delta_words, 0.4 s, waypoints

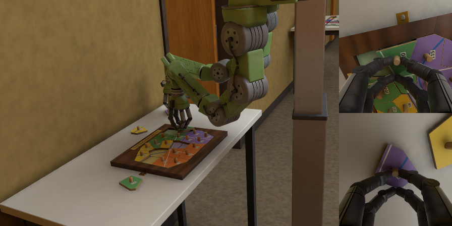R -36 630 1896, 0 100 0, 78 0 63, 7, tips 18 -12 147, 18 11 147, -18 6 146, -18 -6 146. L -9 606 1570, -2 100 3, 73 4 -68, 7, tips 18 13 146, 18 -10 147, -18 -6 146, -18 6 145. Base. Camera 657, -3 32 95, 100 10 0

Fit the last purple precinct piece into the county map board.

R right 0 close 7t500508497i500487495m500492496r500508496 L right 2 down 12 close 7t500493497i500512495m500508497r500492497 B500500500
